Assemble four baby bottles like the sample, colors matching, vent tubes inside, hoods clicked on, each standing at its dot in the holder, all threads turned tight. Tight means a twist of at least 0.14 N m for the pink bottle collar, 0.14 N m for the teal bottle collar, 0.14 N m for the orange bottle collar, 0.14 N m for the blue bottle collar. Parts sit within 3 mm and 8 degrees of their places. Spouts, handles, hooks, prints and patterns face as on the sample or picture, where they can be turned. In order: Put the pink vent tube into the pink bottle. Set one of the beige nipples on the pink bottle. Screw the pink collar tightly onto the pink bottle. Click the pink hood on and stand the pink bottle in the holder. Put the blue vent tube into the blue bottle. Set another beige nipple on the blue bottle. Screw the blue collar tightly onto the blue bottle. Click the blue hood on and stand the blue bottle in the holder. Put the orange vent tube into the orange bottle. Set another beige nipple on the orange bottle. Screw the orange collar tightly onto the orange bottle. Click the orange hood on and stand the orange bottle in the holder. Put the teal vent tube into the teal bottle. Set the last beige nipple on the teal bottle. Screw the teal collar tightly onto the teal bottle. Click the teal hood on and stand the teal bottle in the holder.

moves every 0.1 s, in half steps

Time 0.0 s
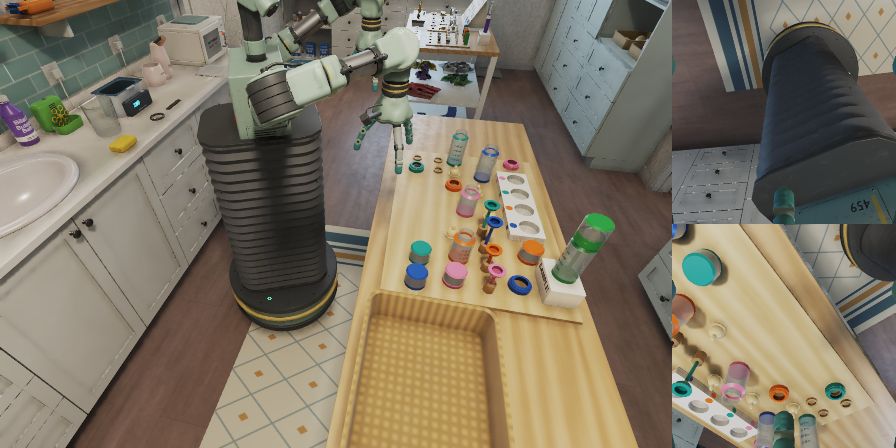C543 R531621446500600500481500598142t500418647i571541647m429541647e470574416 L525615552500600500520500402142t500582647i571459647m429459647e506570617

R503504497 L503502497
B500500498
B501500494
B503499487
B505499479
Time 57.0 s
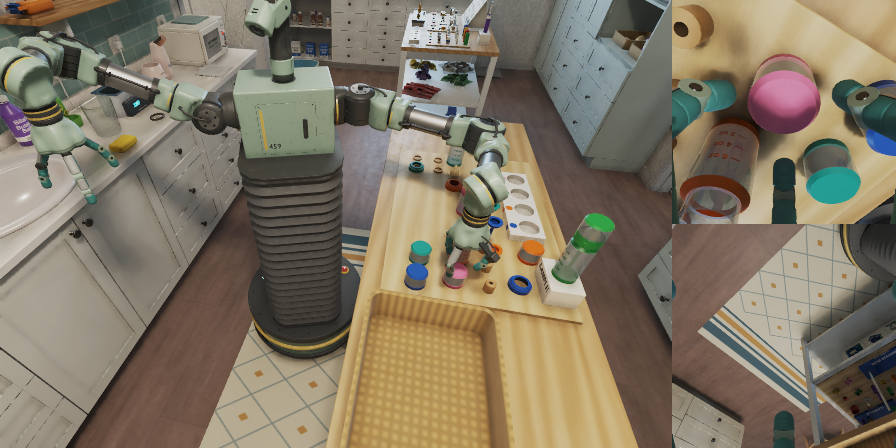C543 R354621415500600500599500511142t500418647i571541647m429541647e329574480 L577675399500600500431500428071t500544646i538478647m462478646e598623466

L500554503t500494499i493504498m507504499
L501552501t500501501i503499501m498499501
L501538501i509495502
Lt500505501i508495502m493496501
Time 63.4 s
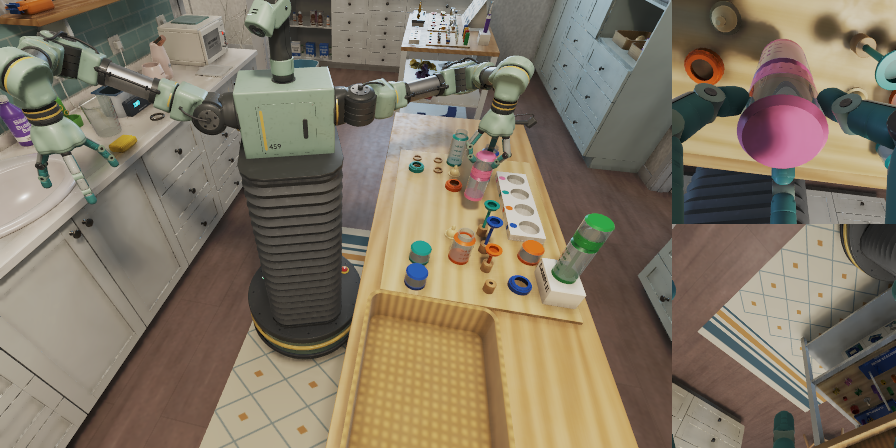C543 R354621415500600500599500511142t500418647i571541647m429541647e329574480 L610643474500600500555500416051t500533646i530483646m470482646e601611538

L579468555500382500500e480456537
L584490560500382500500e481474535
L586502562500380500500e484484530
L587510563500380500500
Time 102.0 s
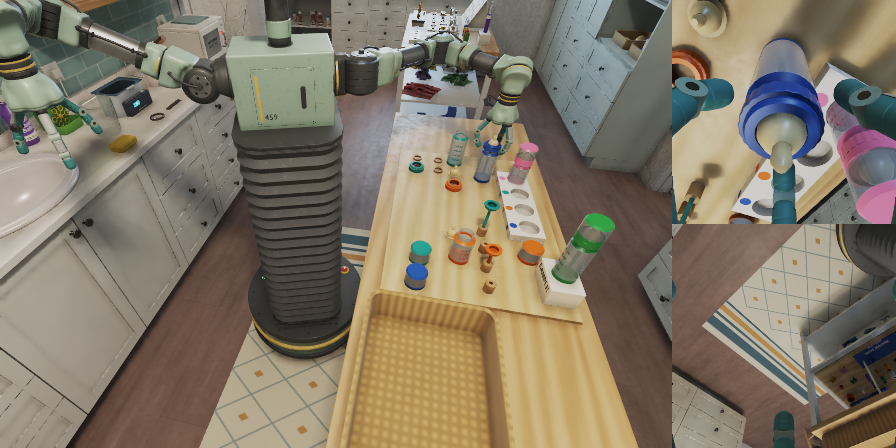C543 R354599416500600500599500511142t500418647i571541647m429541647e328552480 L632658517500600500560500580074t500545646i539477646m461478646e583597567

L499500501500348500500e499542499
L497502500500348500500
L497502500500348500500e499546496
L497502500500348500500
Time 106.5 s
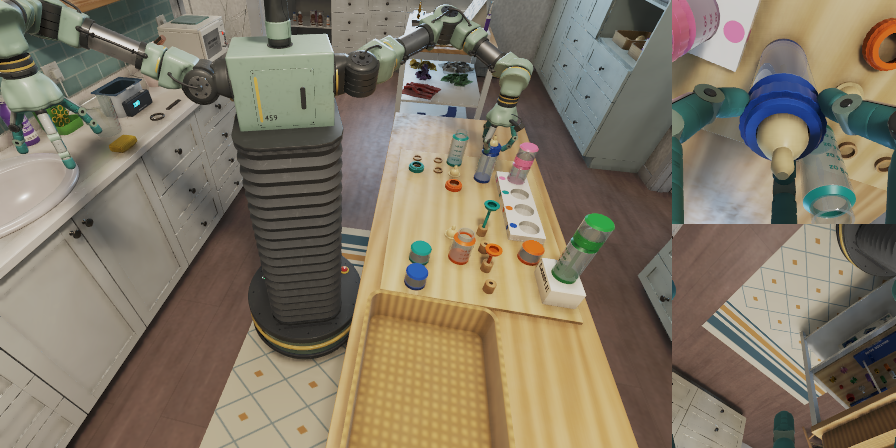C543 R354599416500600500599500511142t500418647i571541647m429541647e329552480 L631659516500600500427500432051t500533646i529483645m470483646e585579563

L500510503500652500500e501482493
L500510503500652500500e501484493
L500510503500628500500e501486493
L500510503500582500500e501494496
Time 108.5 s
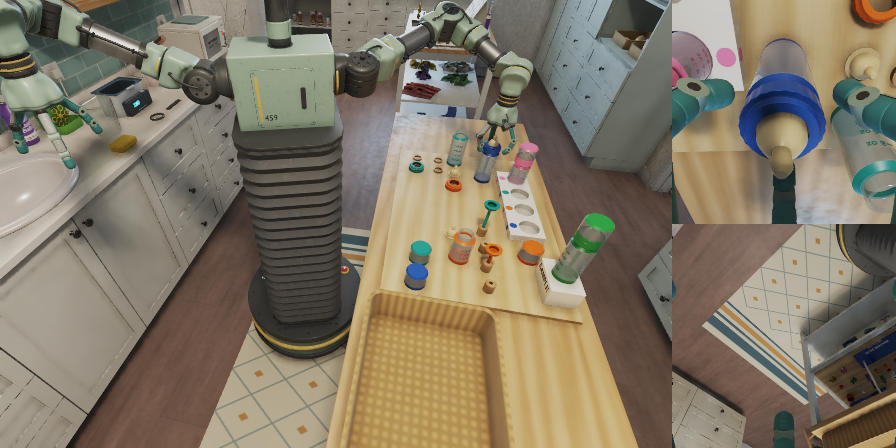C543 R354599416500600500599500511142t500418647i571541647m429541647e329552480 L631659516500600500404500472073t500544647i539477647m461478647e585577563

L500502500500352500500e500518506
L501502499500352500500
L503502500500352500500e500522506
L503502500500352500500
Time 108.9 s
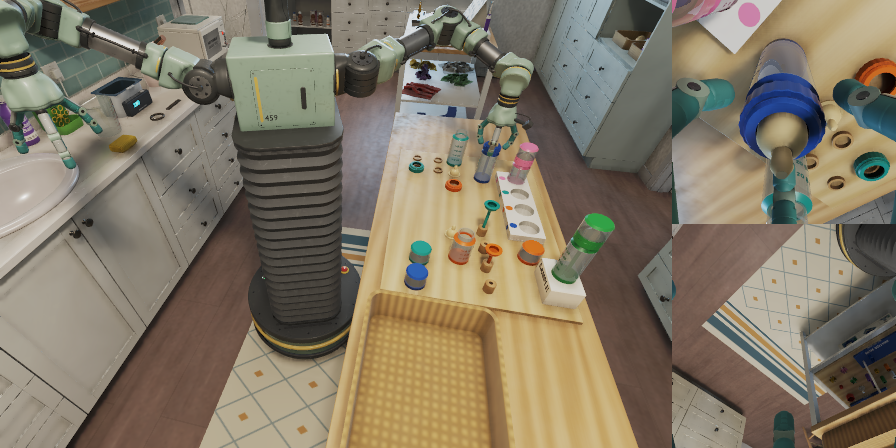C543 R354599416500600500599500511142t500418647i571541647m429541647e329552480 L631659516500600500456500410074t500544647i539477647m461478647e585580563

L501502501500352500500e498532510
L501500501500360500500
L500502503500400500500
L500502503500444500500
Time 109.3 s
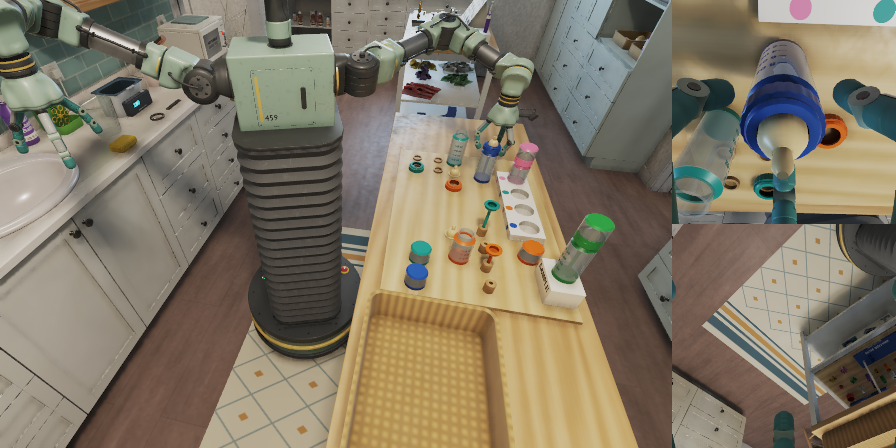C543 R354598416500600500599500511142t500418647i571541647m429541647e329551480 L632659516500600500541500409074t500544647i539477647m461478647e584584565

hold
L500502500
hold
hold
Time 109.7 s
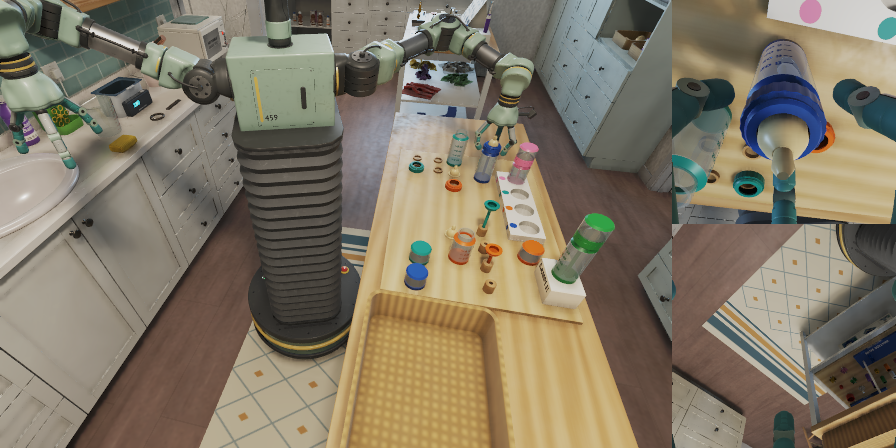C543 R354599416500600500599500511142t500418647i571541647m429541647e329552480 L632659516500600500549500413074t500544647i539477647m461478647e584584565

Lt500492500i493504500m508504500
Lt500488500i490506500m511506500
Lt500488500i490506500m511506500
Lt500489500i490506500m510506500
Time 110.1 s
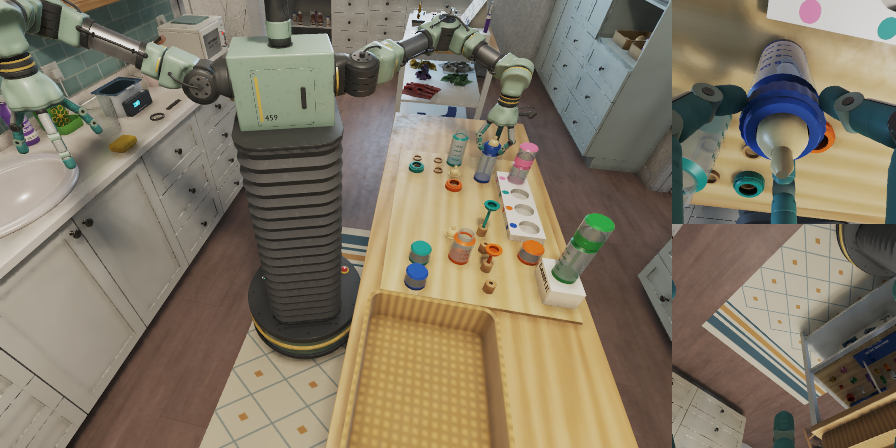C543 R354599416500600500599500511142t500418647i571541647m429541647e329552480 L632659516500600500549500413054t500534647i531482647m469482647e584584565

Lt500492497i489507496m512507496
Lt500480492i474515488m526516487
Lt500469485i462522476m539523475
Lt500468484
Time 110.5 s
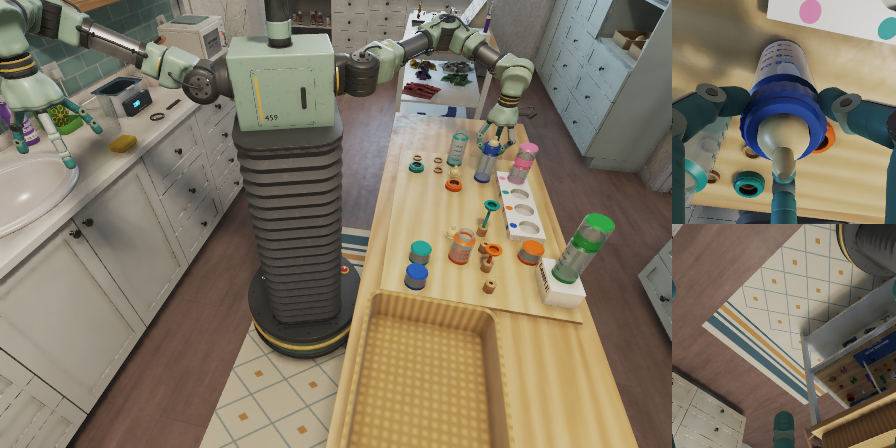C543 R354599416500600500599500511142t500418647i571541647m429541647e329552480 L632659516500600500549500413051t500533646i529484646m471483647e584584565

L499504501t500469485
L499512501
L499516501500508500500t500470486
L499520501500520500500
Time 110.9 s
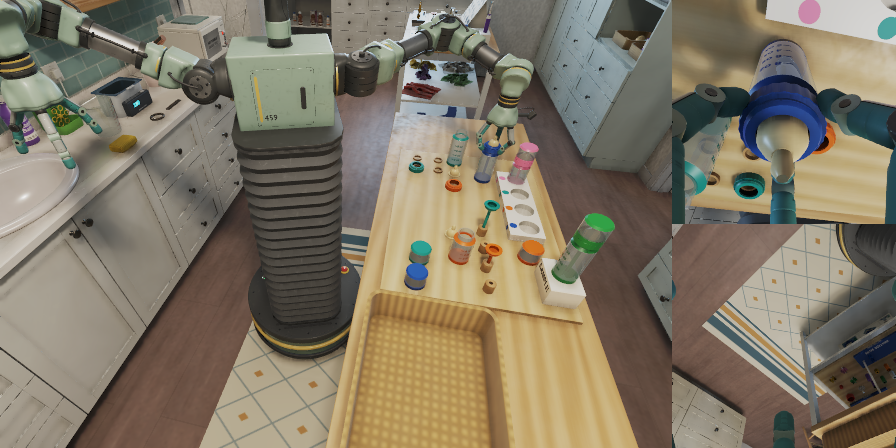C543 R354599416500600500599500511142t500418647i571541647m429541647e329552480 L632660516500600500547500412050t500532646i529483646m471482646e584585565

L499522501500544500500
L499520501500574500500e503494494
L499520501501598501500e503492494
L499520501501612501500e503492494
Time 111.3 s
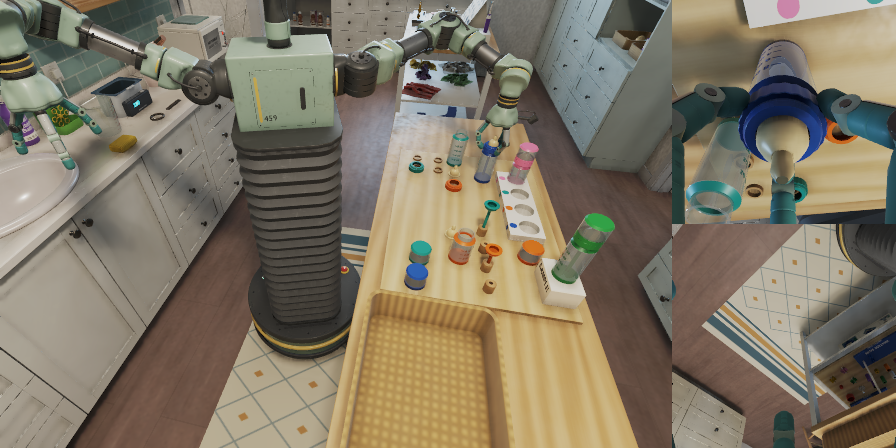C543 R353599416500600500599500511142t500418647i571541647m429541647e329552480 L632660516501600500509500400050t500532646i529483646m471482646e585583564

L499520501501616501500e503490494
L499520501501618501500e503488494
L497520503501608501500
L499520501501594501500
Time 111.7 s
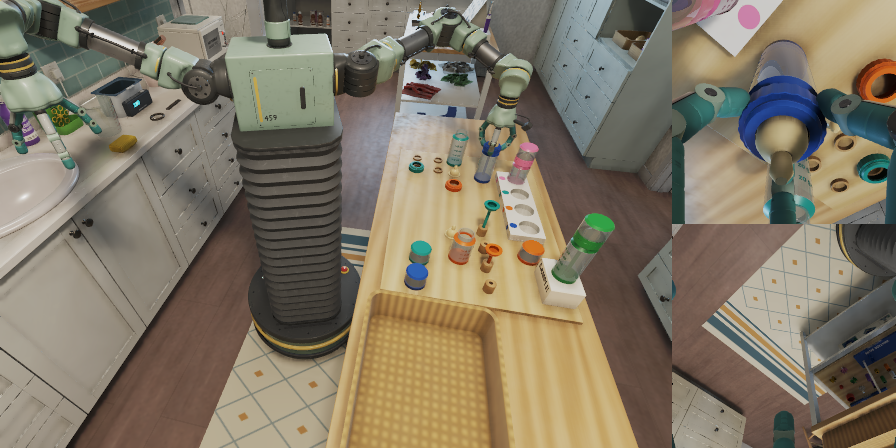C543 R353599416500600500599500511142t500418647i571541647m429541647e329552480 L632660516501600500454500411050t500532645i529483646m471482646e585580563

L499520501501578501500
L499520501501568501500
L499520504501564501500e501502499
L499520504500564503500
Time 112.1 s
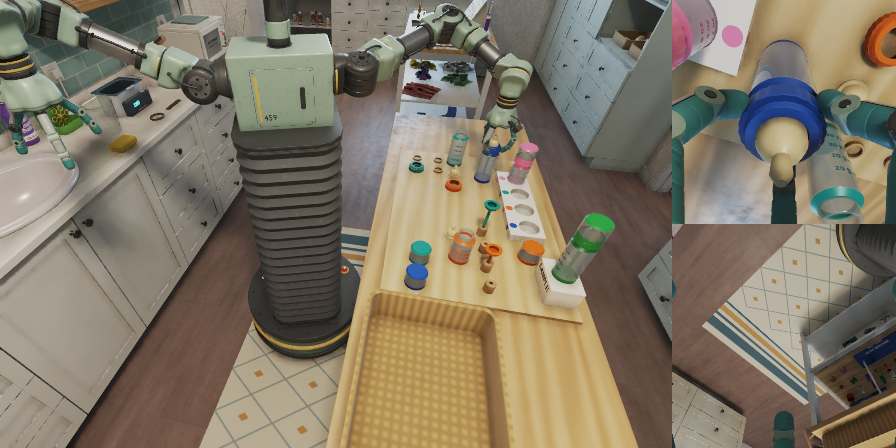C543 R353599416500600500599500511142t500418647i571541647m429541647e329552480 L631660516501600500420501440050t500532645i527482645m470483646e585578562

L499520504500558503500
L499520504501546501500
L500520503500534500500
L503504503500498500500
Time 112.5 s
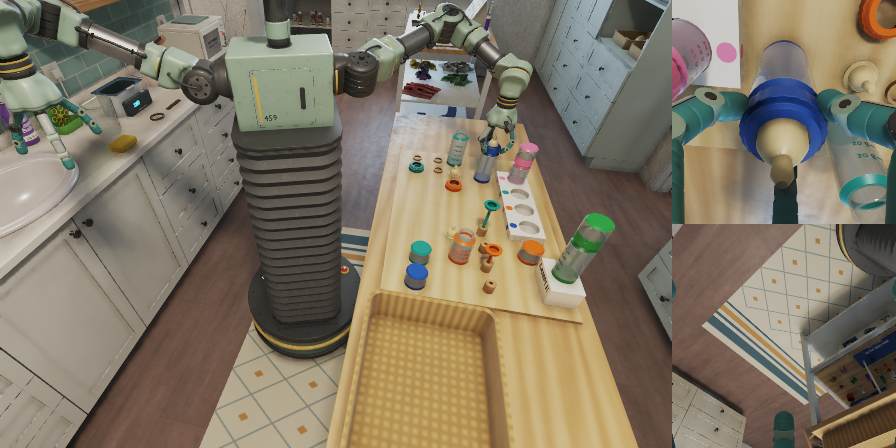C543 R353599415500600500599500511142t500418647i571541647m429541647e329552480 L631660516500600500408500460050t500532645i526481645m469484646e585578562

hold
hold
L501506501
hold
Lt500474489i469519483m533520482
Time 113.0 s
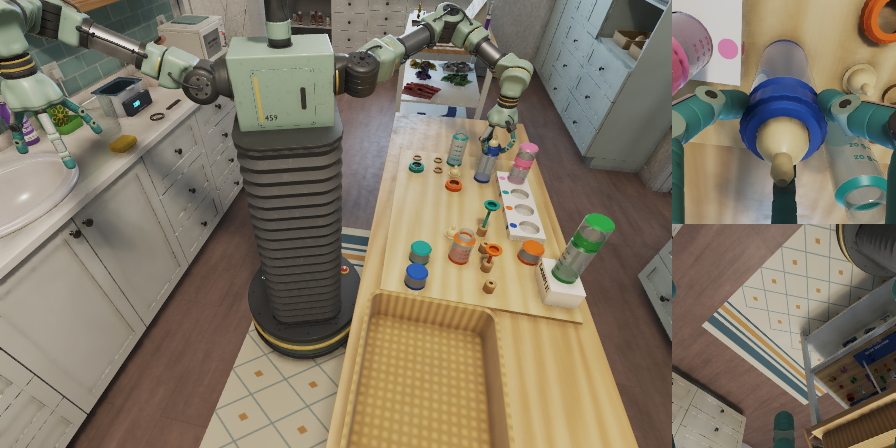C543 R354599416500600500599500511142t500418647i571541647m429541647e329552480 L632660516500600500411500455050t500532645i527483645m470483646e585577562

Lt500489497i486508495m515509495
L501504501t500501500i500500501m500500501
Lt500502500i501499500m499499500
L500502503t500502500i502499500m498498500
L500490503t500503500i503498500m497498500
L499474501t500508500i508496500m493496500
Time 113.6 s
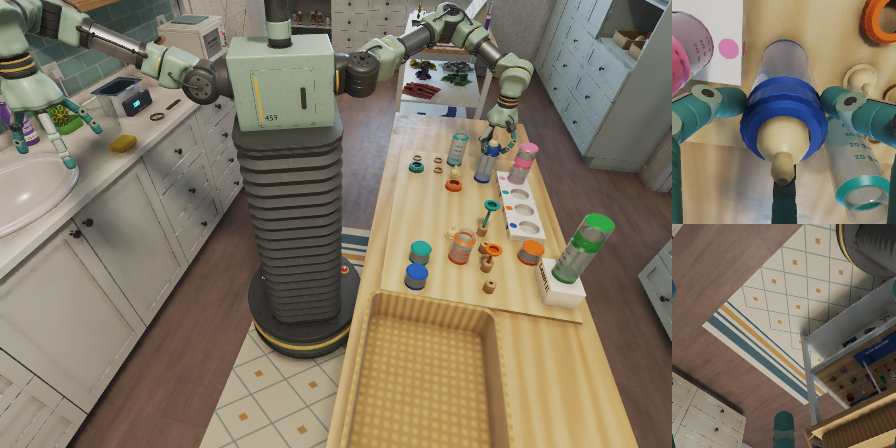C543 R354599416500600500599500511142t500418647i571541647m429541647e329552480 L632660516500600500411500455057t500536646i530481646m467481647e585577562

L493450496t500509500m494497500
L483432486t500506501m496498500e487468504
L459434464500498500500m499499500e487470504
L433450443500496500500i502500501e492478500
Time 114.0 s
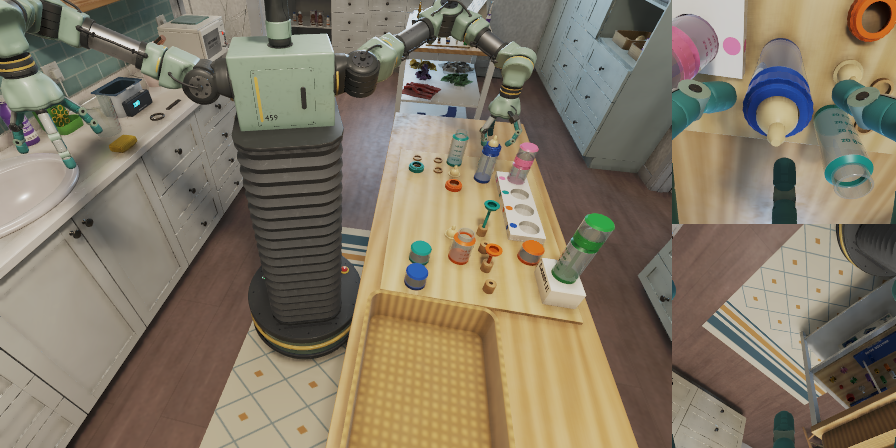C543 R354598416500600500599500511142t500418647i571541647m429541647e329551480 L629650514500600500411500455071t500544646i537478646m462478647e583572563

L410478423500494500500e501490493
L398504413500492500500e513504485
L396520408499492501500e524516476
L393530408499492501500e534524466
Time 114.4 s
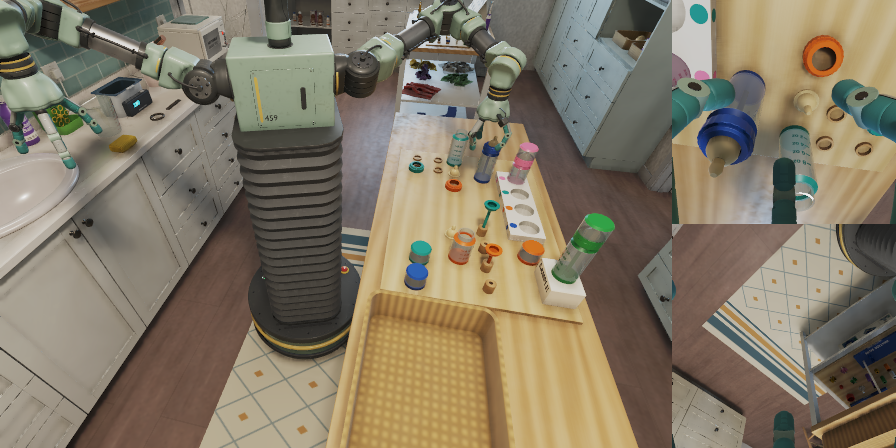C543 R354599416500600500599500511142t500418647i571541647m429541647e329552480 L614648500501600500413501452072t500544647i538478647m462478647e584572561

L395532410499492501500e541528454
L393532408e549532441
L395532410500494500500e554538427
L396532408499492501500
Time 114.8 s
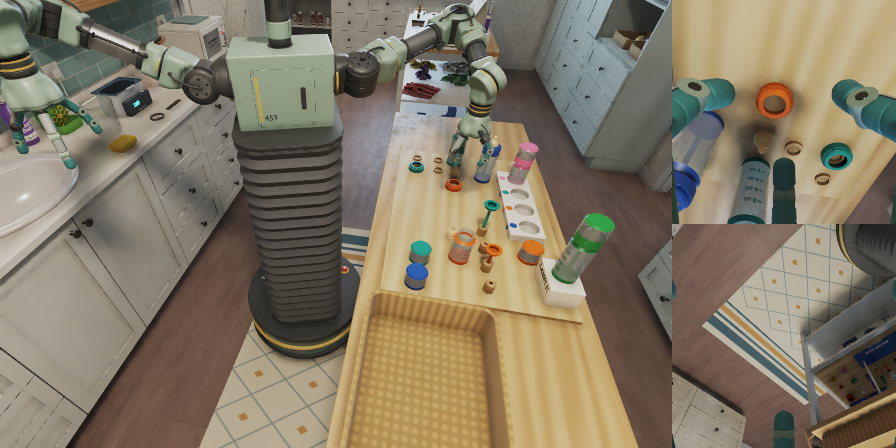C543 R354599416500600500599500511142t500418647i571541647m429541647e329552480 L599653487500600500414501449072t500544647i538478647m462478647e592577552

L401532404499492501500
L403532401499492501500
L411534394500492500500
L419534389500492500500
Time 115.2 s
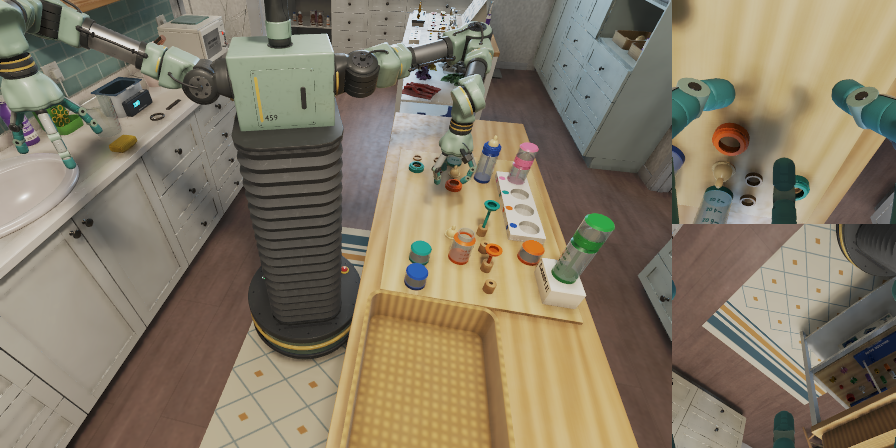C543 R354599416500600500599500511142t500418647i571541647m429541647e329552480 L583658471500600500416500445072t500544647i538478647m462478647e602585534

L428534383500492500500
L436532378499492501500
L442532375499494501500
L445532372499494501500
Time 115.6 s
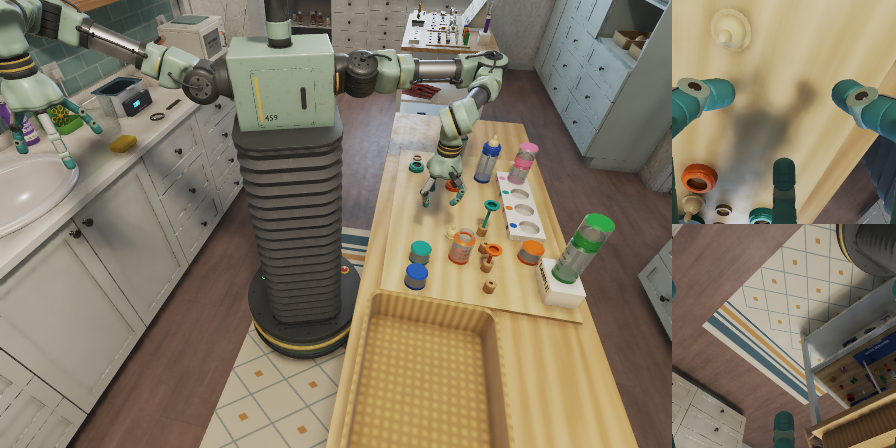C543 R354599415500600500599500511142t500418647i571541647m429541647e329552480 L570663448500600501419500441072t500544647i538478647m462478647e607597507

L448532372500494500500e483560348
L449532371499492499500
L449530371499492499500
L449530371
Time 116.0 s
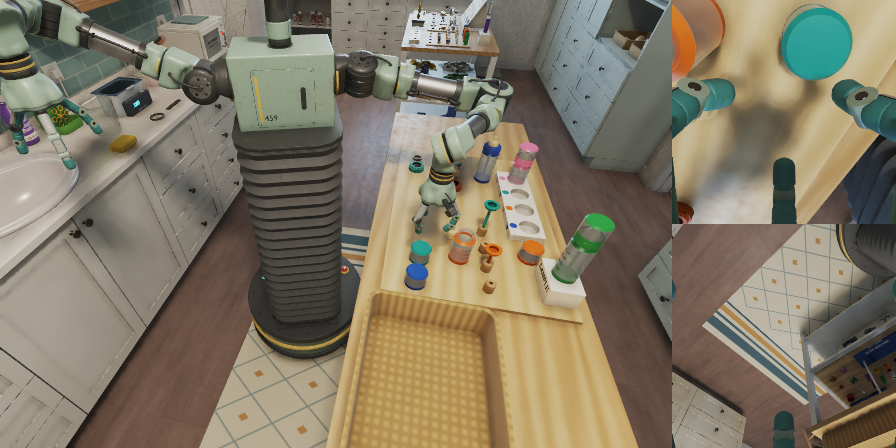C543 R354599415500600500599500511142t500418647i571541647m429541647e329552480 L563668430500600501421500438072t500544647i538478647m462478647e604607483

L449530374497494500500
L450530375497494500500
L457528391500494500500
L464524409500494500500
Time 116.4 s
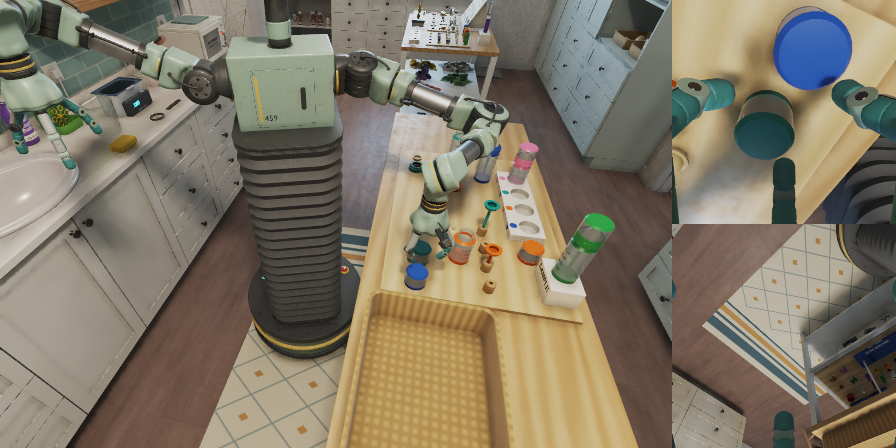C543 R354599415500600500599500511142t500418647i571541647m429541647e329552480 L554673406500600501424500435072t500544647i538478647m462478647e595613463

L477516442
L488508470497498500500
hold
hold
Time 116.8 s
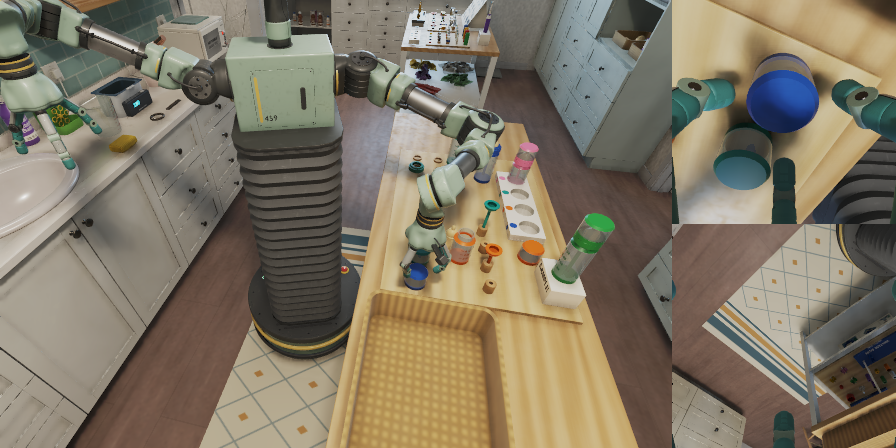C543 R354599415500600500599500511142t500418647i571541647m429541647e329552480 L551675398500600500425500434072t500544647i538478647m462478647e591614456

L500502503
hold
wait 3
L501502504
hold
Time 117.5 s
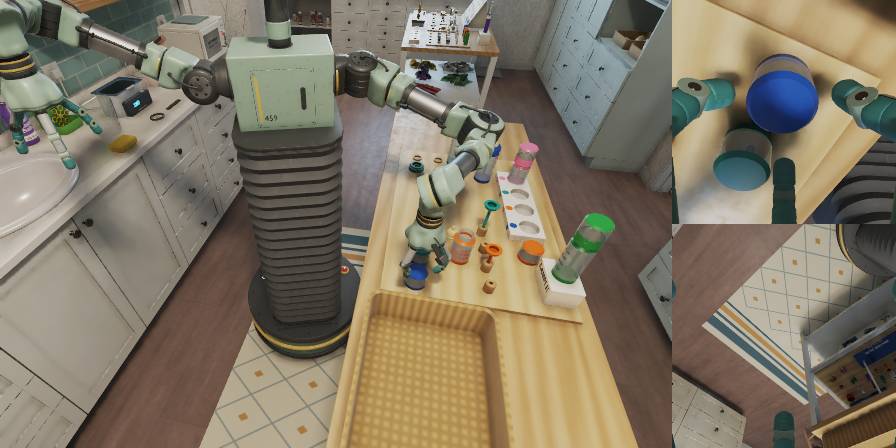C543 R354599415500600500599500511142t500418647i571541647m429541647e329552480 L551675398500600500425500434072t500544647i538478647m462478647e591614456

hold
hold
L500520503t500498500i498501500m502501500
L501540501t500494499i492505499m507504499
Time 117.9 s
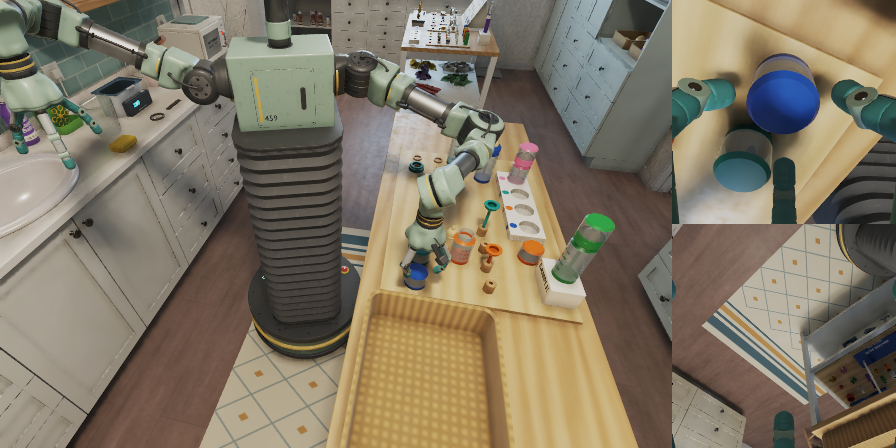C543 R354599415500600500599500511142t500418647i571541647m429541647e329552480 L551677399500600500425500434070t500543647i538478647m463479647e591614457

L501554501t500499500i498501500m502501500
L501552501
L500536503
L500520503t500501500
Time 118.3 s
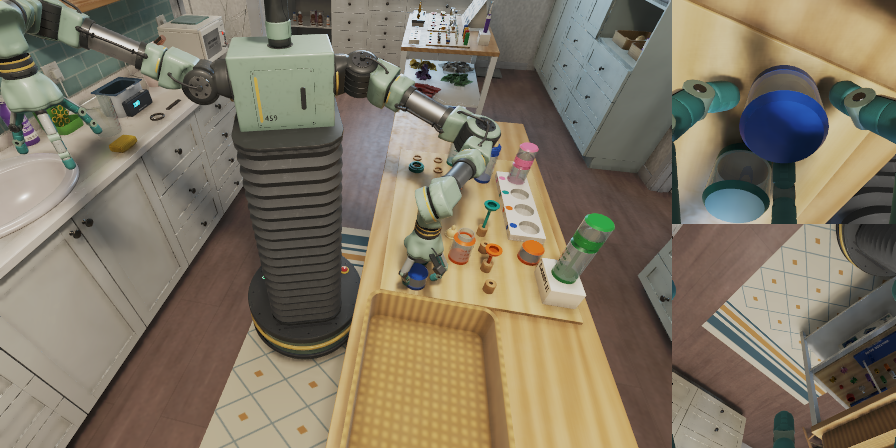C543 R354599415500600500599500511142t500418647i571541647m429541647e329552480 L551684399500600500425500434067t500542647i536479647m465480646e590618457

Lm499499500
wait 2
Lt500496500i496502500m504502500
Lt500488500i489506500m510506500
Lt500488500i489506500m510506500
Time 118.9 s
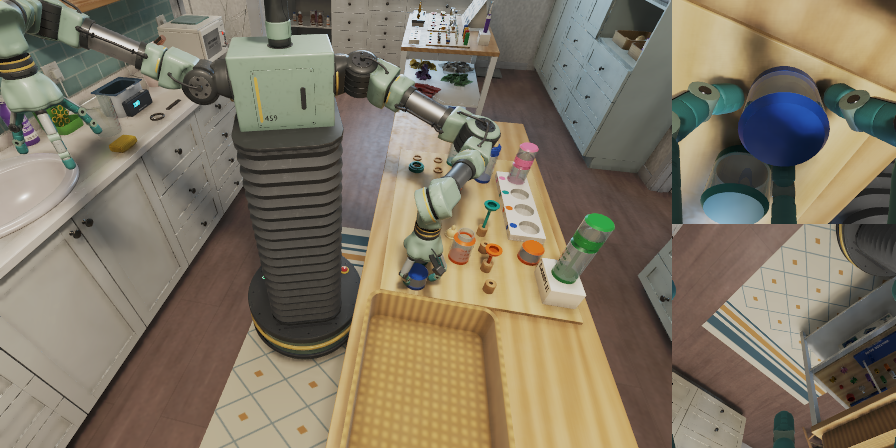C543 R354599415500600500599500511142t500418647i571541647m429541647e329552480 L551684399500600500425500434056t500536647i531482647m469482647e590619457

Lt500498500i498501499m501501500
Lt500496498i493505497m507504498
Lt500489496i485510494m515509494
L501496501t500483494i479513491m522512491
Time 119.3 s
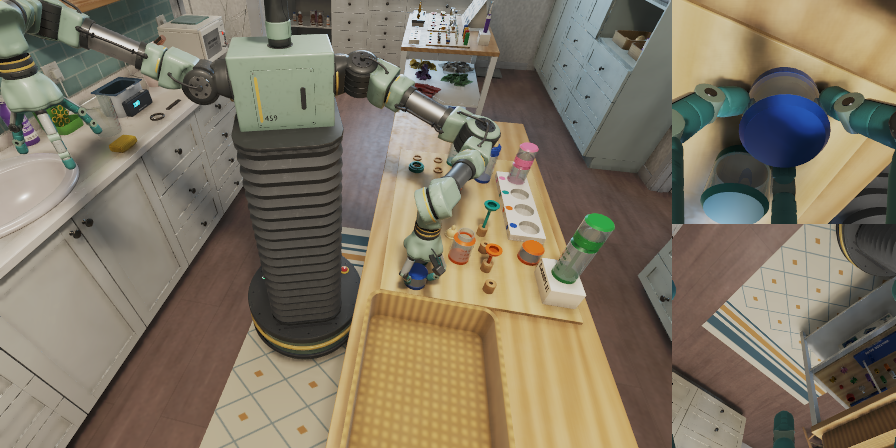C543 R354599415500600500599500511142t500418647i571541647m429541647e329552480 L551684399500600500425500434052t500534646i529483646m470483646e590619457

L501470504500498500500
L507436510500494500500i480511492m519511492
L517404526500486500500
L532390547500476500500
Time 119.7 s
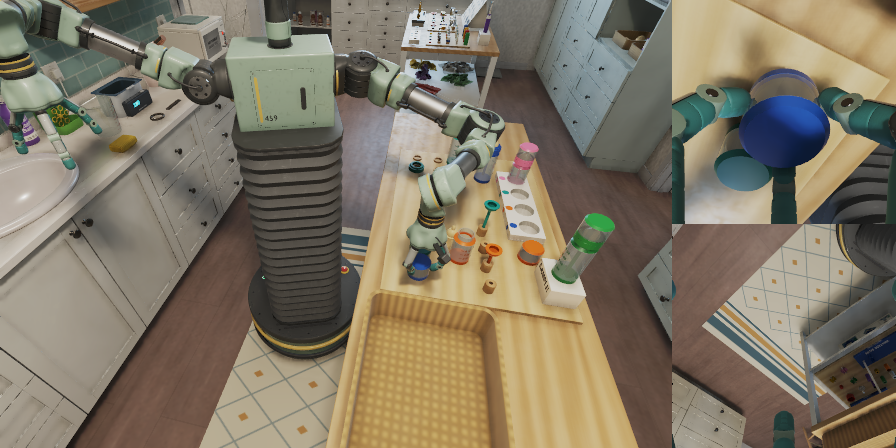C543 R354599415500600500599500511142t500418647i571541647m429541647e329552480 L552676400500600500427500432050t500534646i529484646m471483646e592615458

L549398573500470500500
L564416594500466500500
L574440610500466500500
L578456617501466501500
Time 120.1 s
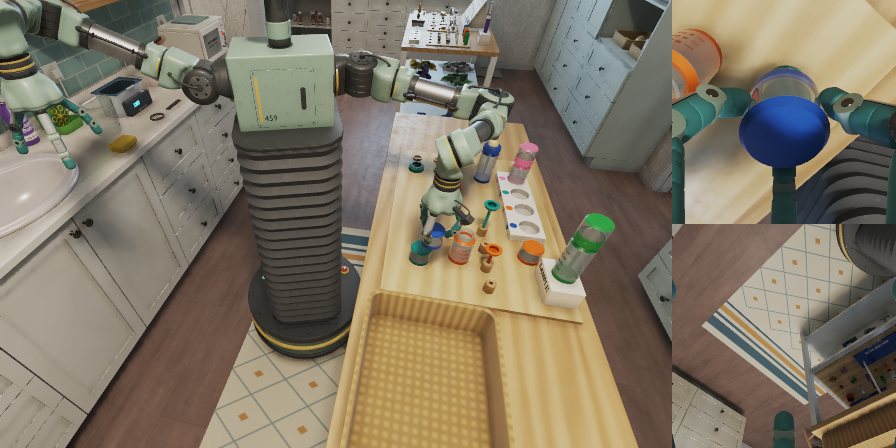C543 R354599415500600500599500511142t500418647i571541647m429541647e329552480 L563660415500600499442499418050t500534646i528484646m471484646e600606472

L581466620501468501500
L582470621503468500500
L582470621501468499500
L582470621501466499500
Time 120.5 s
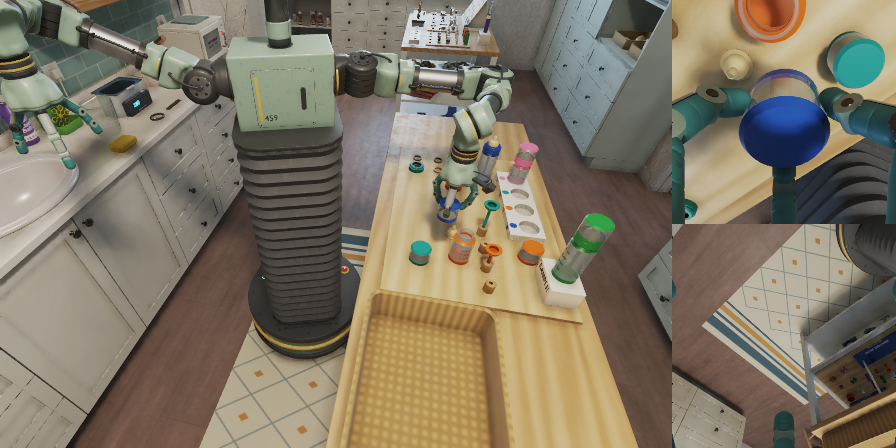C543 R354599415500600500599500511142t500418647i571541647m429541647e329552480 L576655435500600500458500409050t500534646i528484646m471484646e607600495

L582470621500466500500
L582470621500466500500
L582470621500466500500
L581470622500466500500
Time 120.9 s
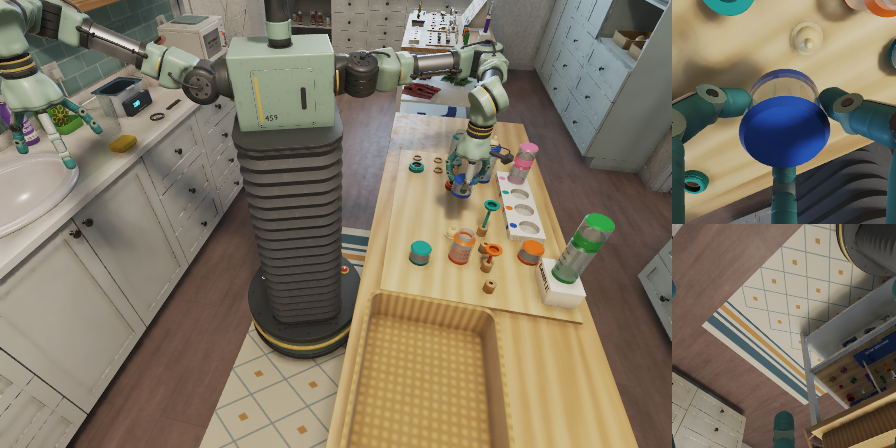C543 R354599415500600500599500511142t500418647i571541647m429541647e329552480 L588650452500600500474500403050t500534646i528484646m471484646e606591520

L581470622501466501500
L582470621501466501500
L582470621501468499500e449466617
L582470621501466499500e447470606
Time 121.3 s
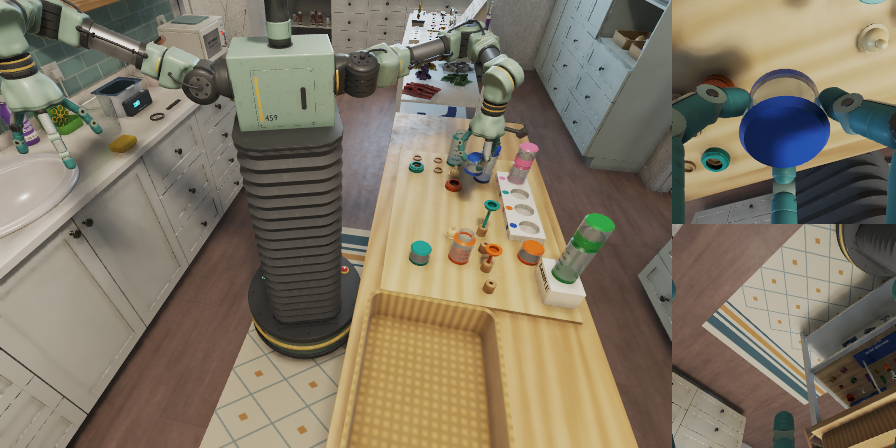C543 R354599416500600500599500511142t500418647i571541647m429541647e329552480 L603644474500600500495500400050t500534646i528484646m471484646e599583542

L582470621501466499500e445474596
L582468621500466500500e444472586
L581470620500468500500e447474574
L581470620500468500500e450474563
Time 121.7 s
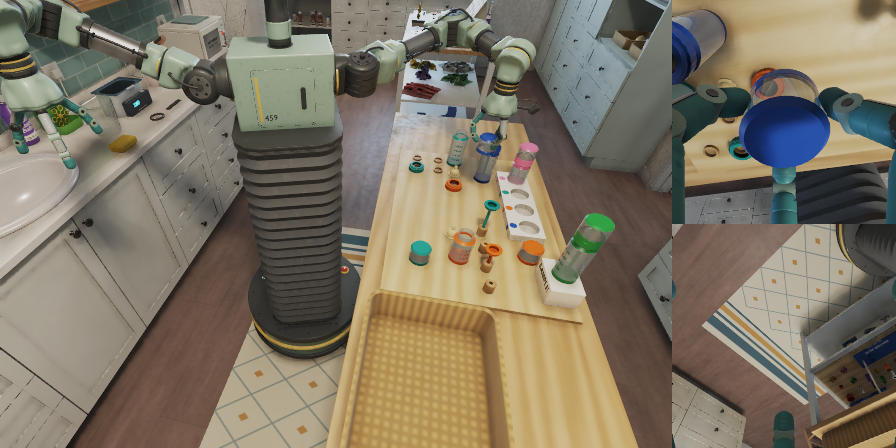C543 R354599416500600500599500511142t500418647i571541647m429541647e329552480 L615640492500600500512500401050t500534646i528484646m471484646e589579557

L581474620501466499500e456478552
L579480618501466499500
L568498601501472499500
L552514578500478500500
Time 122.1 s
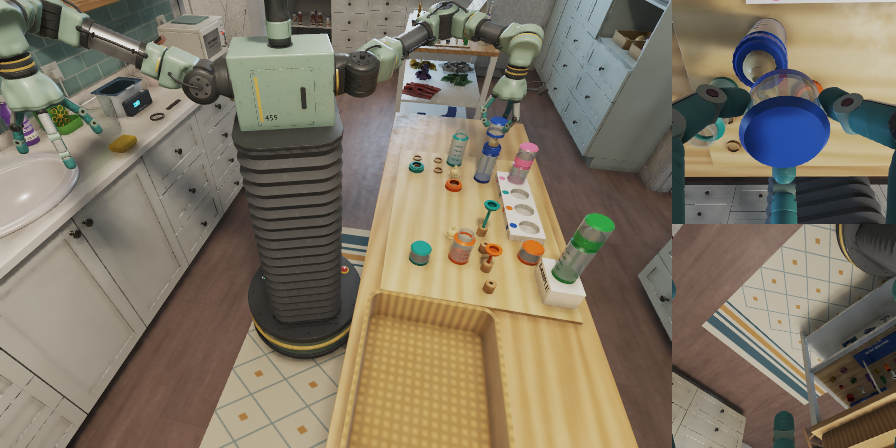C543 R354599416500600500599500511142t500418647i571541647m429541647e329552480 L629636512500600500532500405050t500534646i528484646m471484646e583576564

L531518546500486500500
L515514521
L504506507
Li482512493m518511493
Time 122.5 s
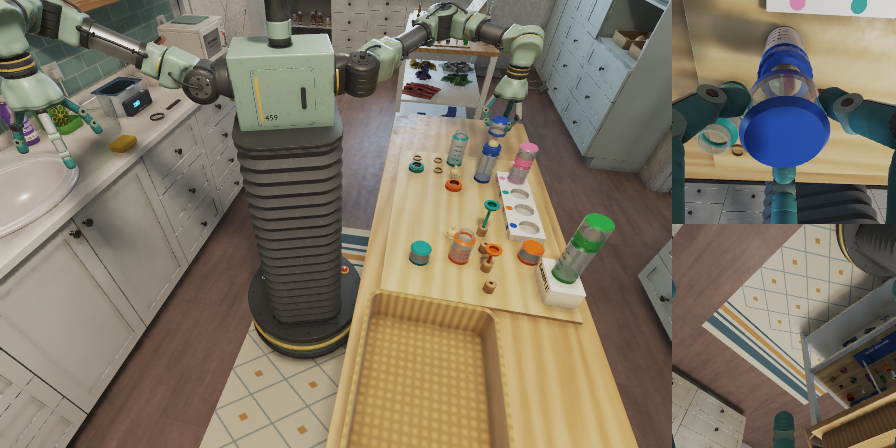C543 R354599416500600500599500511142t500418647i571541647m429541647e329552480 L632638517500600500536500407050t500534646i528484646m471484646e582577566

L499502501501500499500
hold
hold
L500518500
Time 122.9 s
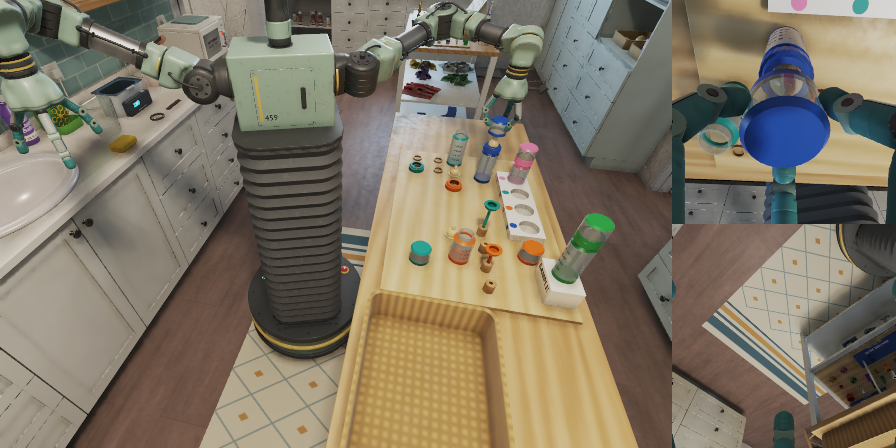C543 R354599416500600500599500511142t500418647i571541647m429541647e329552480 L632638517500600500536500407050t500534646i529484646m471484646e582577566

L501536499
L500552500
L500558500
L500550500e504534504
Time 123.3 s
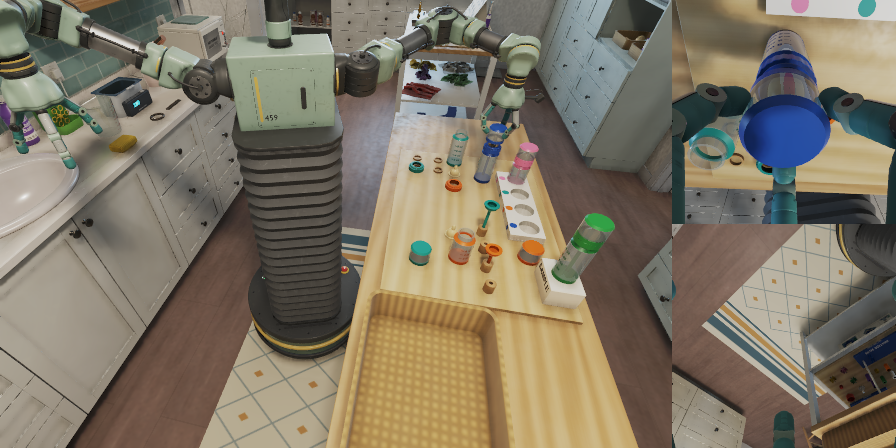C543 R354599416500600500599500511142t500418647i571541647m429541647e329552480 L632646516500600500536500407051t500534646i529484646m471484646e583580566

L500540500e503526503
L500530500
L499526501
L499522501
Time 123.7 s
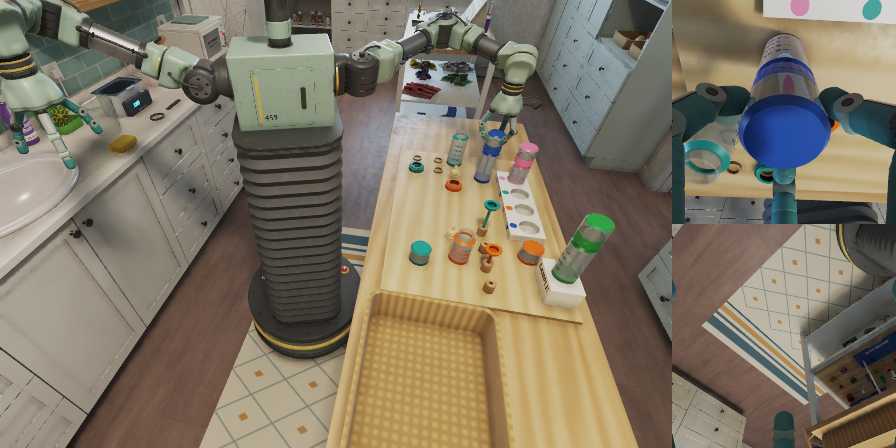C543 R354599416500600500599500511142t500418647i571541647m429541647e329552480 L632650516500600500536500407051t500534646i529484646m471483646e583584566

L499524501
L500530503
L501532501i479511492m519511493
hold
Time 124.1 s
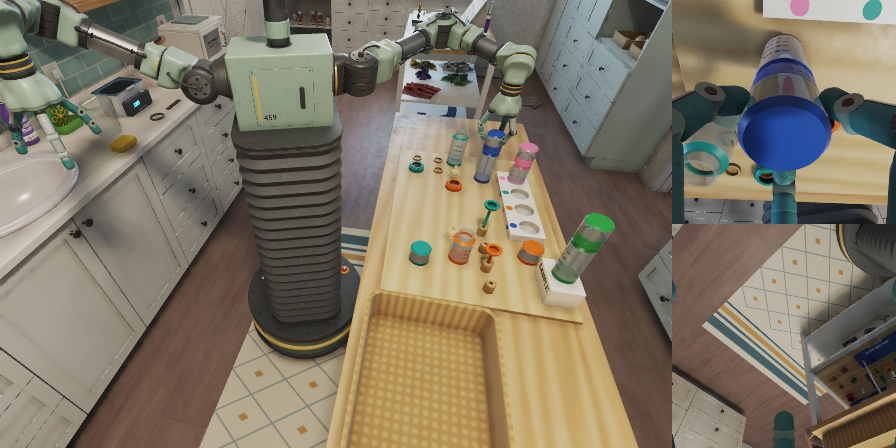C543 R353599416500600500599500511142t500418647i571541647m429541647e329552480 L631651516501600500536499407051t500534645i530484646m471483645e583584566

L501530501
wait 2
L503498503500494503500
L501468501500484503500
L504434493500454503500e499474496
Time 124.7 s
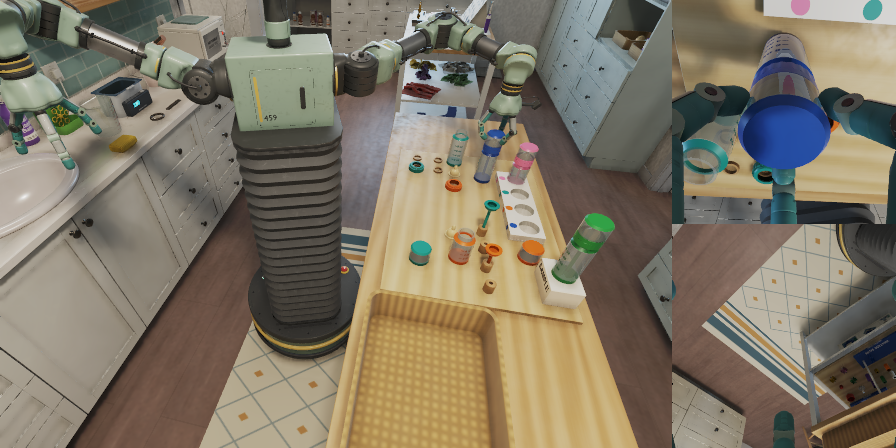C543 R353599416500600500599500511142t500418647i571541647m429541647e329552480 L632650516500600500539500408051t500534646i529484646m471483646e583583566

L504404479500424500500e506468486
L506402455500400500500e522474468
L509416432500390500500e534482452
L516448408500388500500e549500435
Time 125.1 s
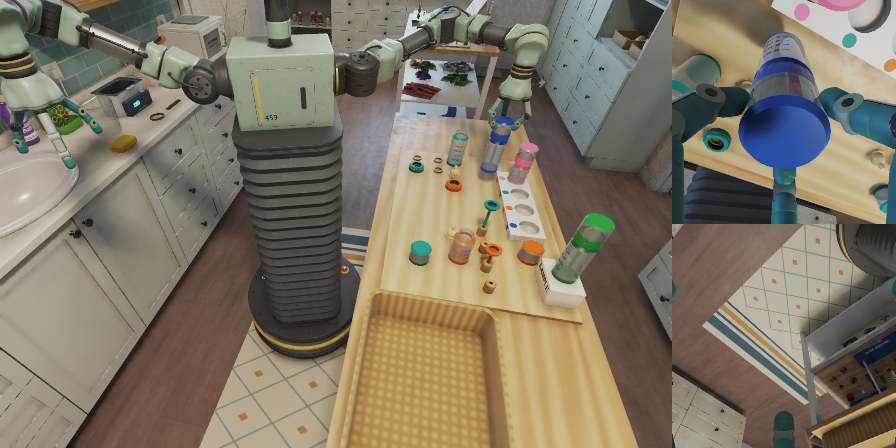C543 R354599416500600500599500511142t500418647i571541647m429541647e329552480 L633635510500600500577500436051t500534646i529483646m470483646e586579562

L519474394500386500500
L521496387500386500500
L520508386500386500500
L518512384500386500500i481512492m521510492e555538402
